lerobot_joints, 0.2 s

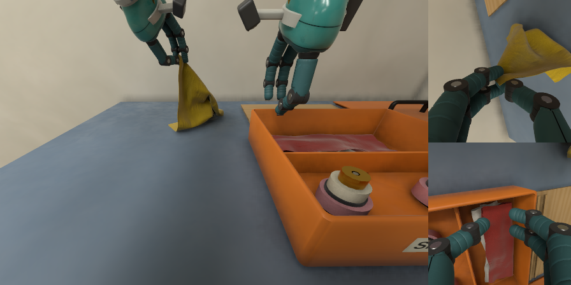R joints 96 56 -79 117 73 -80 85, 472 -111 130, 38 -1 -92, 92 0 38, 23, tips 0 -21 145, 12 19 146, -12 19 146. L joints 132 45 -136 98 -133 16 -82, 636 85 186, 70 -30 -65, -59 28 -76, 0, tips 0 4 145, 12 -3 148, -12 0 146. Torso joints 481. Base. Head 0 30. Camera 199 0 201, 87 0 -50, 0 -100 0
{"right_j1.pos": 96.3, "right_j2.pos": 56.0, "right_j3.pos": -78.8, "right_j4.pos": 117.3, "right_j5.pos": 73.3, "right_j6.pos": -80.5, "right_j7.pos": 84.5, "right_grip.pos": 18, "right_thumb_x.pos": 0.0, "right_thumb_y.pos": -20.6, "right_thumb_z.pos": 145.3, "right_index_x.pos": 11.5, "right_index_y.pos": 19.3, "right_index_z.pos": 146.3, "right_middle_x.pos": -11.5, "right_middle_y.pos": 19.4, "right_middle_z.pos": 146.2, "left_j1.pos": 131.6, "left_j2.pos": 45.4, "left_j3.pos": -135.6, "left_j4.pos": 97.8, "left_j5.pos": -133.0, "left_j6.pos": 16.0, "left_j7.pos": -81.6, "left_grip.pos": 0, "left_thumb_x.pos": 0.0, "left_thumb_y.pos": 3.8, "left_thumb_z.pos": 145.0, "left_index_x.pos": 11.5, "left_index_y.pos": -3.3, "left_index_z.pos": 148.0, "left_middle_x.pos": -11.5, "left_middle_y.pos": -0.5, "left_middle_z.pos": 145.7, "t1.pos": 481.1, "forward.pos": 0.0, "left.pos": 0.0, "turn_left.pos": 0.0, "pan.pos": -0.1, "tilt.pos": 30.0}

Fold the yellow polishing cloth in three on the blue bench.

{"right_j1.pos": 96.2, "right_j2.pos": 55.9, "right_j3.pos": -78.8, "right_j4.pos": 117.1, "right_j5.pos": 73.2, "right_j6.pos": -80.4, "right_j7.pos": 84.5, "right_grip.pos": 18, "right_thumb_x.pos": 0.0, "right_thumb_y.pos": -20.4, "right_thumb_z.pos": 145.2, "right_index_x.pos": 11.5, "right_index_y.pos": 19.3, "right_index_z.pos": 146.3, "right_middle_x.pos": -11.5, "right_middle_y.pos": 20.0, "right_middle_z.pos": 146.4, "left_j1.pos": 130.2, "left_j2.pos": 46.8, "left_j3.pos": -132.1, "left_j4.pos": 100.0, "left_j5.pos": -133.9, "left_j6.pos": 22.6, "left_j7.pos": -79.6, "left_grip.pos": 0, "left_thumb_x.pos": 0.0, "left_thumb_y.pos": -12.9, "left_thumb_z.pos": 135.4, "left_index_x.pos": 11.5, "left_index_y.pos": 13.6, "left_index_z.pos": 139.4, "left_middle_x.pos": -11.5, "left_middle_y.pos": 11.5, "left_middle_z.pos": 139.6, "t1.pos": 481.8, "forward.pos": 0.0, "left.pos": 0.0, "turn_left.pos": 0.0, "pan.pos": -0.1, "tilt.pos": 29.9}
